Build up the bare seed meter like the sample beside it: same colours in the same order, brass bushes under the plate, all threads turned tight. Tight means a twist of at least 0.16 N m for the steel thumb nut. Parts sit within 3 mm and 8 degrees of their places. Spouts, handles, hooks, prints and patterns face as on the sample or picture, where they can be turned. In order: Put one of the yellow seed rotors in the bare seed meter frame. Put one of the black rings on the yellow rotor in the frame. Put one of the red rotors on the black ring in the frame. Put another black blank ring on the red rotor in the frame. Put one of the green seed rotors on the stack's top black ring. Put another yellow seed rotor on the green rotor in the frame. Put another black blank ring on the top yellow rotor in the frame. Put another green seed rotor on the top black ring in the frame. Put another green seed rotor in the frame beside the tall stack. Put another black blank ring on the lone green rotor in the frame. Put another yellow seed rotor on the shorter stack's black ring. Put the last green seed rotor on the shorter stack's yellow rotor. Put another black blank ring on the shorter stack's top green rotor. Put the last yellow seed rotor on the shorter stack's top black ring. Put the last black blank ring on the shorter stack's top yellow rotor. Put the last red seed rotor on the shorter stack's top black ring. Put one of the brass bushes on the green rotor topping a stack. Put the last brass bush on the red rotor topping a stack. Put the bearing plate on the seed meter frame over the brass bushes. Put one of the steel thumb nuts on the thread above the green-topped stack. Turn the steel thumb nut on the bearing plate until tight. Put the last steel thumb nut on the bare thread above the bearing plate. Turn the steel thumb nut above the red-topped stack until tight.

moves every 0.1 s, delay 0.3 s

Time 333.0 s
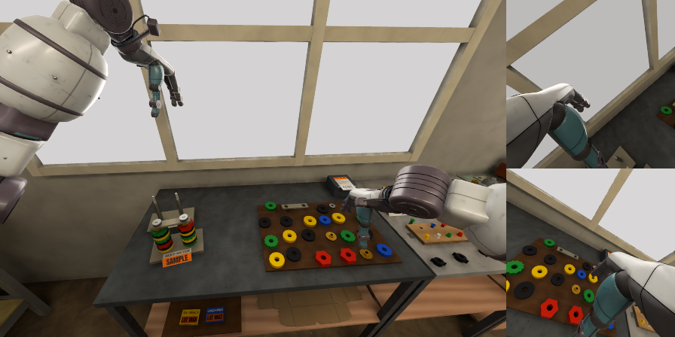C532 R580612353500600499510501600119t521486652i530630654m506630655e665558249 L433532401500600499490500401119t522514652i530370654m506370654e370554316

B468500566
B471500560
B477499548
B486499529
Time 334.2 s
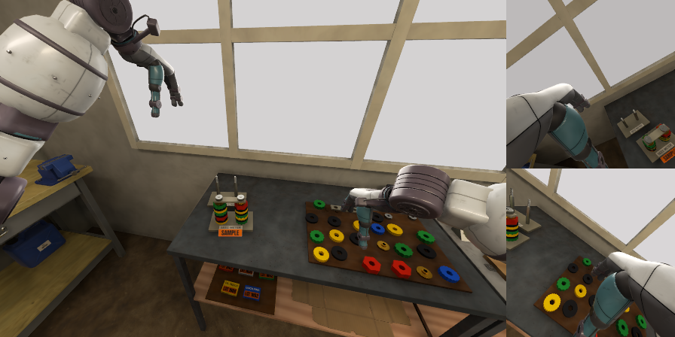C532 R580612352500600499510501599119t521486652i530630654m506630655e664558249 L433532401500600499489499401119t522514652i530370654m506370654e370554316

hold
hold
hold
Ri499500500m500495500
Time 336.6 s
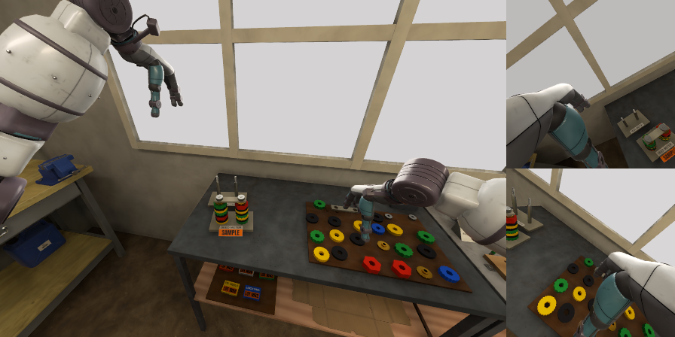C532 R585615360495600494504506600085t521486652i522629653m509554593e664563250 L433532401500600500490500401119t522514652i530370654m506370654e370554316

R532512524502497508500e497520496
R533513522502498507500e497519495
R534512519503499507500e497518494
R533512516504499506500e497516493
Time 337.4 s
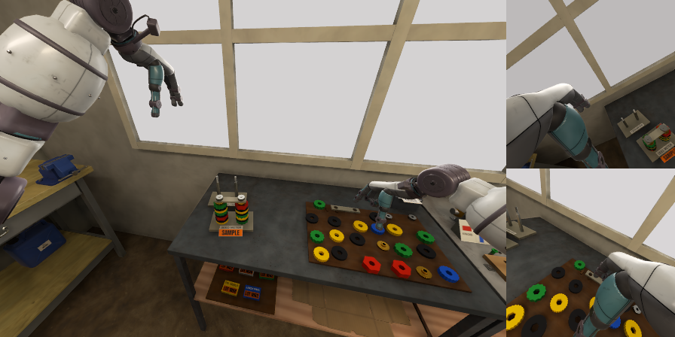C532 R610625380475597495493504600085t521486652i522629653m509554593e661578248 L433532401500600500490500401119t522514652i530370654m506370654e370554316

R507503502e500503498
hold
hold
hold
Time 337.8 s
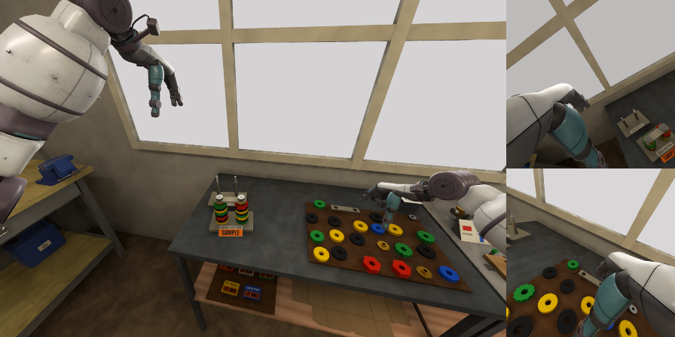C532 R617628382471596498493500600085t521486652i522629653m509554593e660582246 L433532401500600500490500401119t522514652i530370654m506370654e370554316

R500499500
hold
hold
R500503500t500502501i499491502 L490500496500498500500e488494490
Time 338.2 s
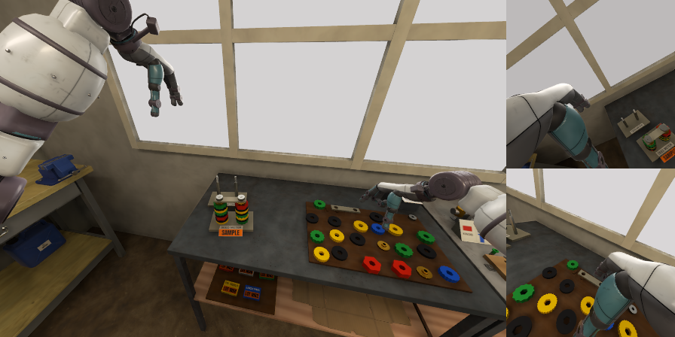C532 R617627382471596498493500600085t521486652i522629653m509554593e661582246 L433531401500600500490500401119t522514652i530370654m506370654e370554316

R500507500t500506501i499487502 L478500491500497500500e477489480
R499508499t500509501i500485501 L461499484500494500500e469492471
R499507499t500511501i500488500 L451500479500493499500e468498468
R500508499t500511501i500489500 L446501476500492499500e467501464
R500509500i500490498 L448500477500492500500
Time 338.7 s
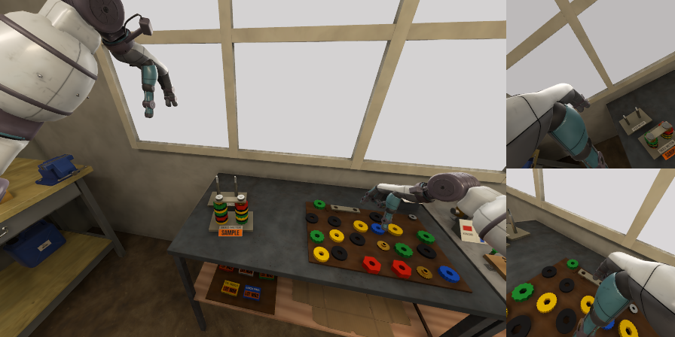C532 R617630382471596498493500600077t522489652i521619655m509554593e660582246 L427532399500600500492500400119t522514652i530370654m506370654e365552313

R501508501t500504498i500493499 L457499480500493500500
R501510500t500506499i500494495 L469500485499495500500
R501510500t500509500i501496494 L483501492
R500508500t500509499
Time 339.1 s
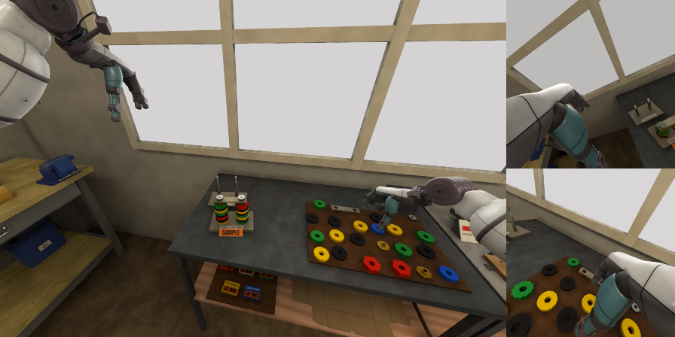C532 R617633383471596498493500600057t522501654i521604653m509554593e660583246 L407532390501600500504500400119t522514652i530370654m506370654e353552299

R500508501t500509494i500500497 L500500501500500501500
R500508501t500504497
R500508500t500504494
R500508499t500505501i500495499m500500499
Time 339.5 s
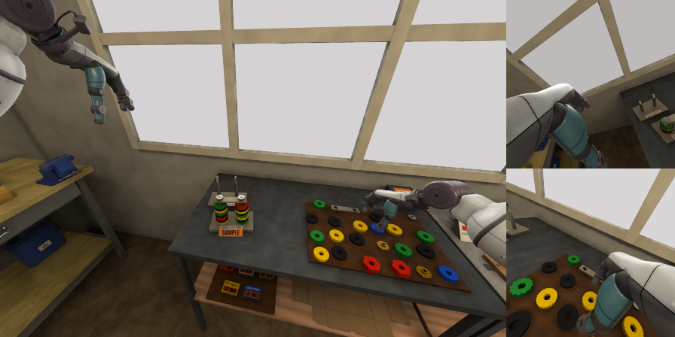C532 R617636382471596498493500600045t522511653i522599647m509554593e660585246 L400532387501600500507499400119t522514652i530370654m506370654e348552293

R500508499t498502497i500499500m499500500
R500509500t500499500i500503504
R500508501t500497500i499505504m500500501
R500506501500501501500t500498501
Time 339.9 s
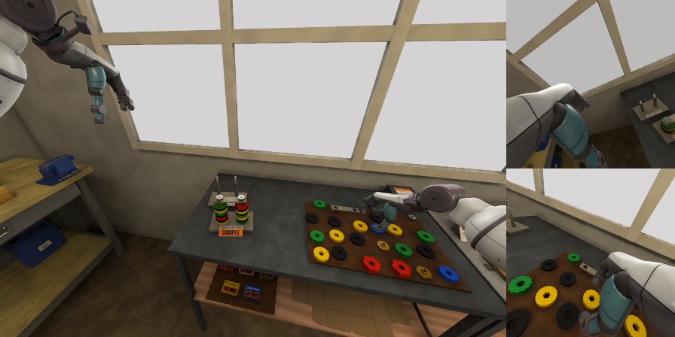C532 R617640382471596498493500600038t522517649i522597646m509555592e659586246 L400532387500600500507500400119t522514652i530370654m506370654e348552293

R500503500
R500502500
R500501500
hold
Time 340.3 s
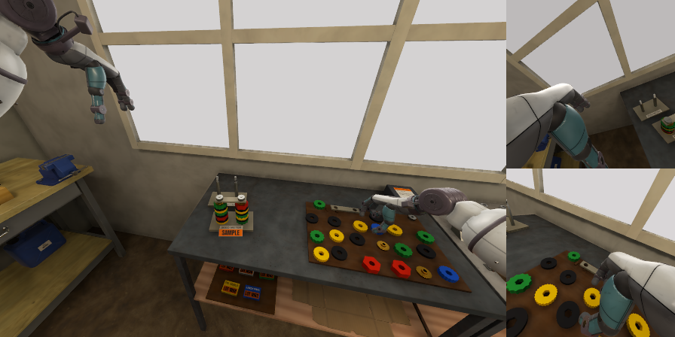C532 R617643382470595498494500600043t521515649i521602650m509554593e659587246 L400532387500600500507500400119t522514652i530370654m506370654e348552293

hold
R501507508
R502513516500500499500
R502519520
R503519519
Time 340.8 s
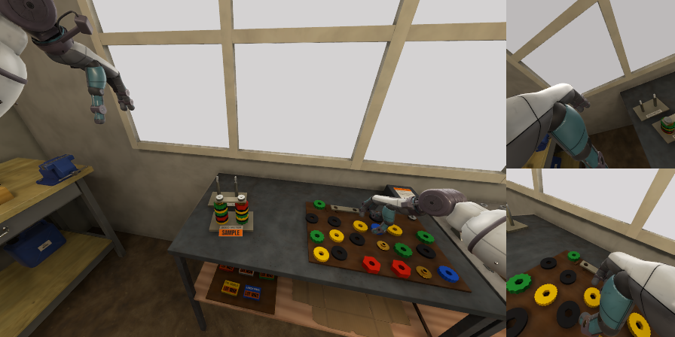C532 R617643382470595498494500600043t521515649i521602650m509554593e659587246 L400532387500600500507500400119t522514652i530370654m506370654e348552293

R502519512
R501516506
R501510501
hold
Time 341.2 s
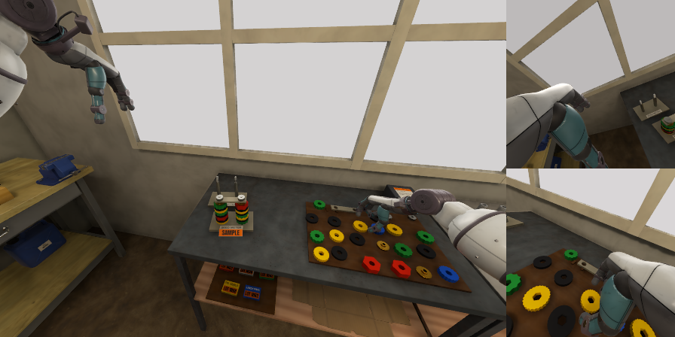C532 R618649389471596498494500600043t521515649i521602650m509554593e655592252 L400532387500600500507500400119t522514652i530370654m506370654e348552293

hold
hold
hold
R500501500
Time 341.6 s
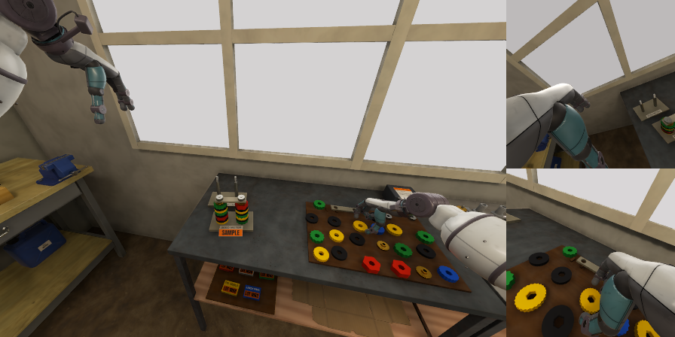C532 R618654391471596498494500600043t521515649i521602650m509554593e653594253 L400532387500600500507500400119t522514652i530370654m506370654e348552293

R500502500
R500504500
R500504500
R500505500
R500504500
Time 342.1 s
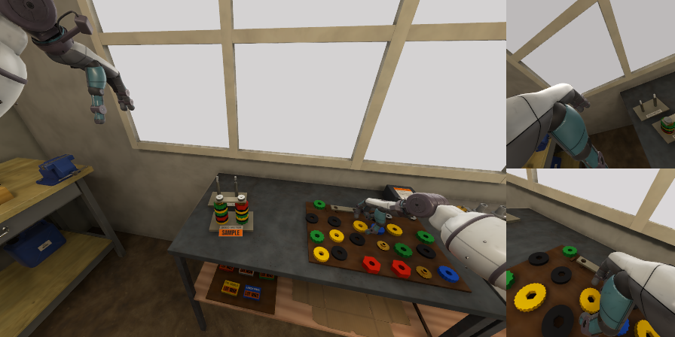C532 R619654391471596498494500600043t521515649i521602650m509554593e653594253 L400532387500600500507500400119t522514652i530370654m506370654e348552293

R500504500
R500504500
R500504500
R500504500
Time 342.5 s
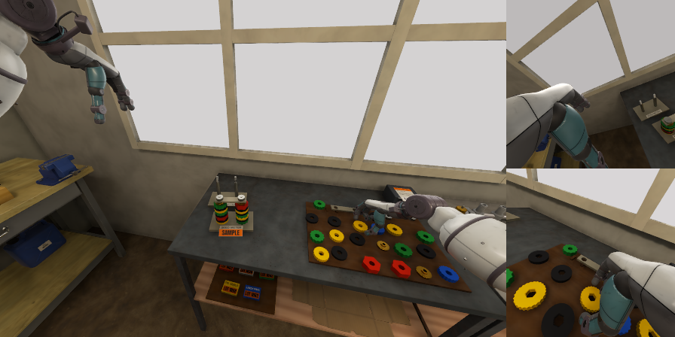C532 R618656391471596498494500600043t521515649i521602650m509554593e653595253 L400532387500600500507500400119t522514652i530370654m506370654e348552293

R500503500
R500502500
hold
hold
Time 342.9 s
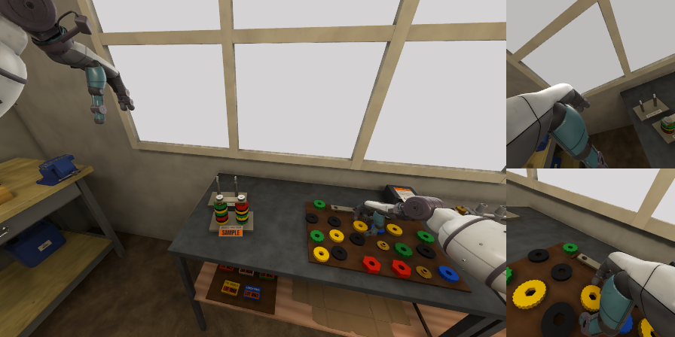C532 R618658391471596498494500600043t521515649i521602650m509554593e652596253 L400532387500600500507500400119t522514652i530370654m506370654e348552293

hold
R500500502
R500501504
R500502504
R499504503
R500500500t499500501
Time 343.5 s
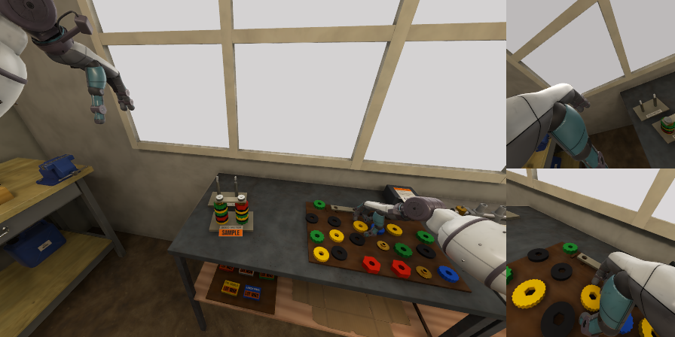C532 R618658391471596498494500600043t521515649i521602650m509554593e652596254 L400532387500600500507500400119t522514652i530370654m506370654e348552293

hold
hold
Rt497500500
hold
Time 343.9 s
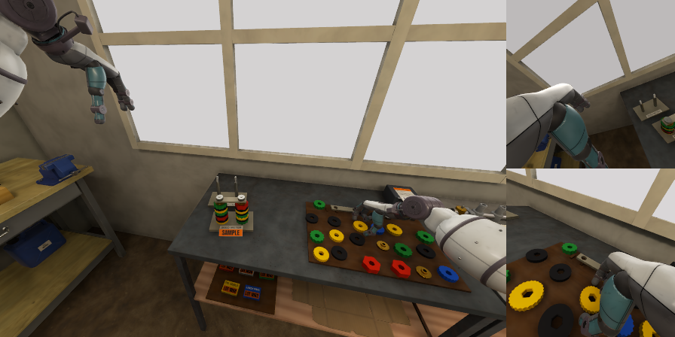C532 R619658392471596498494501600043t521514649i521602650m509554593e651596255 L400532387500600500507500400119t522514652i530370654m506370654e348552293

hold
R500500502501499500500t501501498i501498497
R501500502t503505491i501495492
R501500502t504505491i502495492
Rt502504493i501497495
R500501500t500503500i500497499m500500499
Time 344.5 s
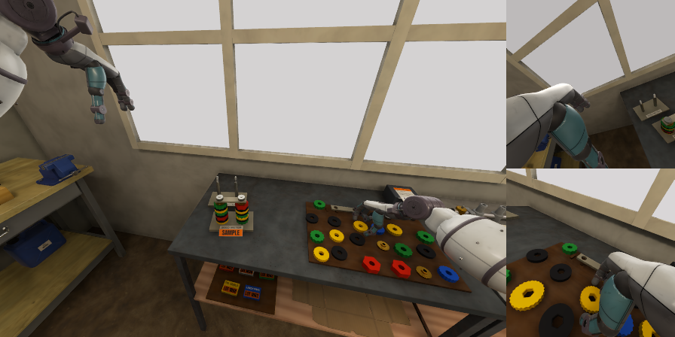C532 R619658392471596498494500600042t520515649i521601650m509554593e652596255 L400532387500600500507500400119t522514652i530370654m506370654e348552293

R500503500t500501498i500499498m499500500
R500505500t500503499i500497499m500500499
R500505500t501507498i501494499m500500496
R500504500t500499499i500501499m501500500
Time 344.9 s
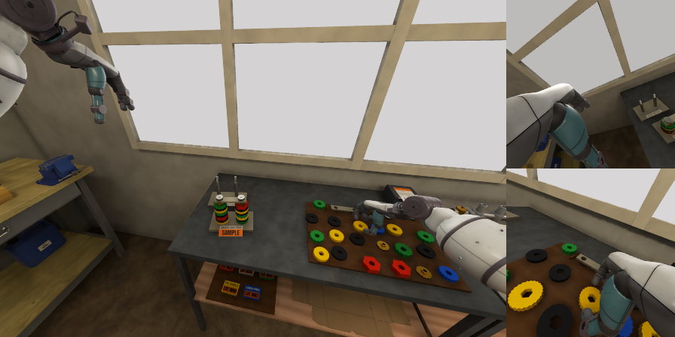C532 R619658392471596499493500600034t523520641i523596642m509554593e651597255 L400532387500600500507500400119t522514652i530370654m506370654e348552293

R500503500m500500501
Rt500498500i500502500
Rt500502500i500498500m500500499
Rt501504499i501496499m500500497
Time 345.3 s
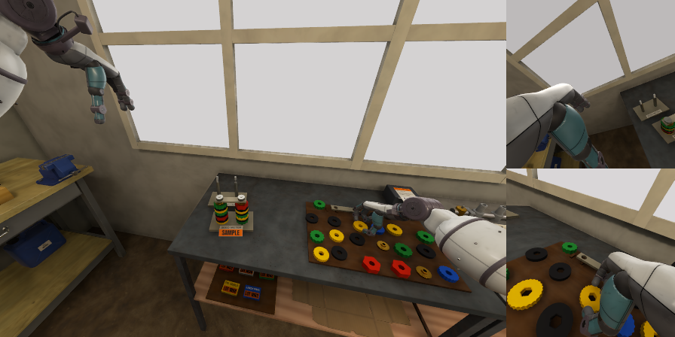C532 R619660392471596499493499600030t523523639i524593641m509555590e651597255 L400532387500600500507500400119t522514652i530370654m506370654e348552293

Rt501505498i501495498m500499496
R500499500t500505498m500500496
Rt500505499i501495499m500500496
Rt500506499m500500497
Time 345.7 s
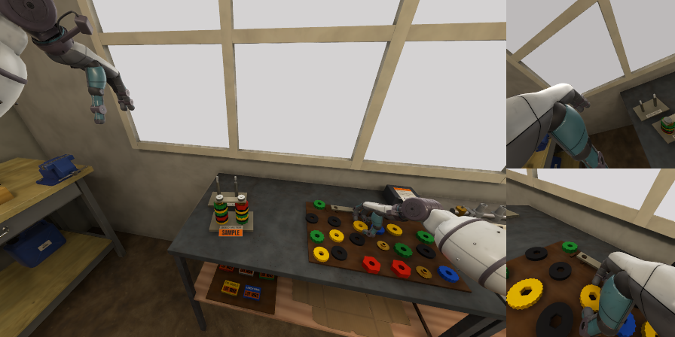C532 R619660392471596499493500600032t523522639i524594640m509555591e651597255 L400532387500600500507500400119t522514652i530370654m506370654e348552293

Rt500507499i500494499m500500497
Ri500493498m500500497
Rt501507498i501492498
Rt501508498i501491498m500501498
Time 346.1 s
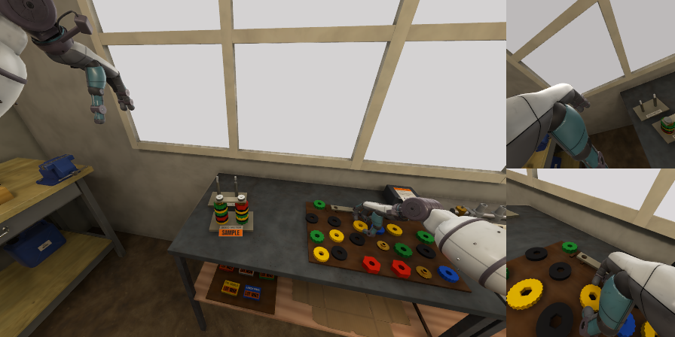C532 R619660392471596499493500600031t523523638i524594640m509554586e651597255 L400532387500600500507500400119t522514652i530370654m506370654e348552293

Rt501509498m500501498
R500496500i502490497
R499490500
R493482502i501490497m500500498
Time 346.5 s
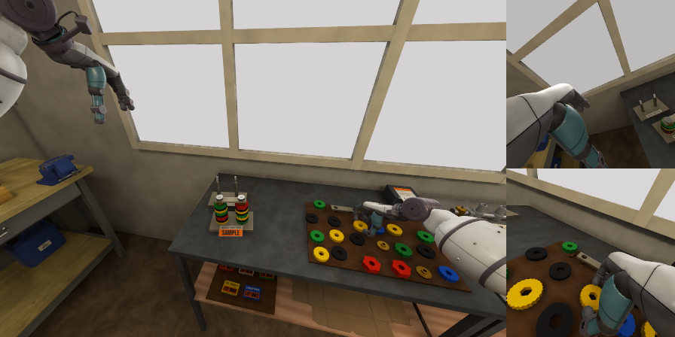C532 R619660392471596499493500600030t523523638i524593640m509555583e651597255 L400532387500600500507500400119t522514652i530370654m506370654e348552293

R482476506
R468474511
R456476514
R448479517
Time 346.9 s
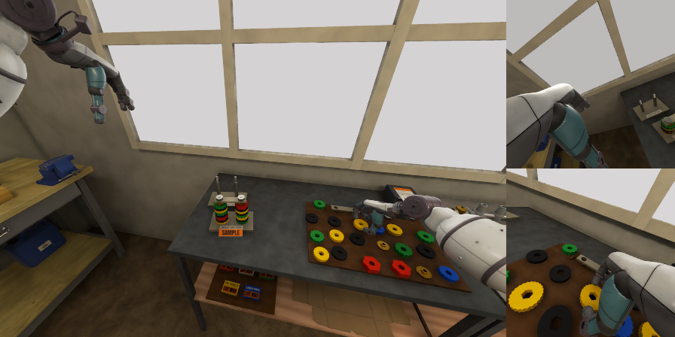C532 R618657392471596499493500600030t523523638i524593639m509555582e651596255 L400532387500600500507500400119t522514652i530370654m506370654e348552293

R446482518e485503527
R446483518e483502528
R447483518500499500500e481503529
R446482518e478504530
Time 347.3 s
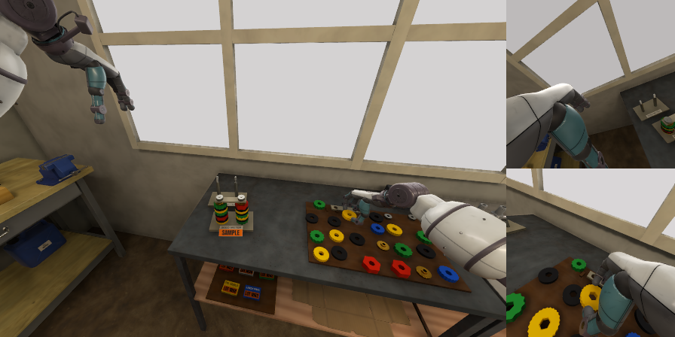C532 R602647398471596498493500600030t523523638i524593639m509555580e648596262 L400532387500600500507500400119t522514652i530370654m506370654e348552293

R446483517e476504530
R445483518e475502531
R446483518
R446484517
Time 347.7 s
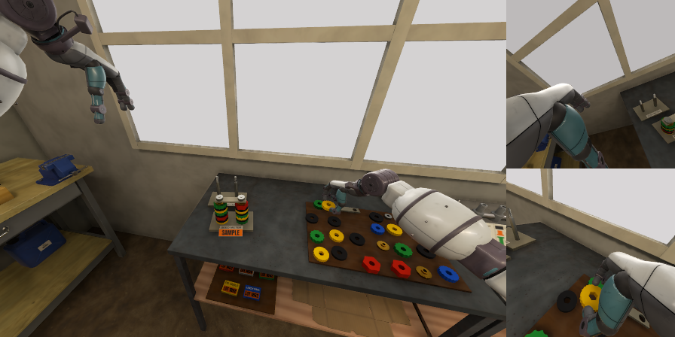C532 R580640405471596498493500600030t523523638i524593639m509555580e640598274 L400532387500600500507500400119t522514652i530370654m506370654e348552293

R446483518
R446482518
R446484517501499500500
R446482517e467493531
